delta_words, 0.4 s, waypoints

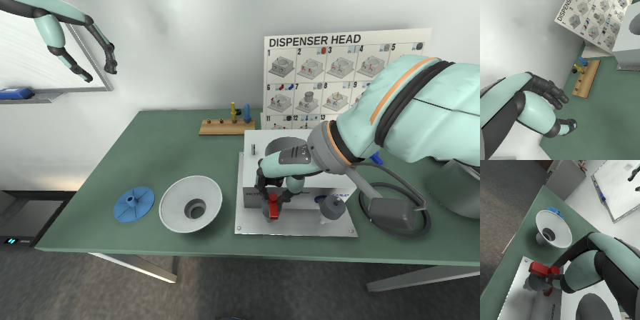R 43 263 148, -5 100 -4, -93 -3 36, 4, tips 14 28 104, 14 51 105, 5 38 52. L -252 106 313, 0 100 0, -55 0 -84, 26, tips 12 -20 104, 21 -58 106, 5 -59 106. Base. Camera 392, -4 75 66, 100 5 0

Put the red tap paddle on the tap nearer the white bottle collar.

R down 1 open 1t500499500i500501500m500500500 L right 0 tipaway 0 open 1t500500500i500500500
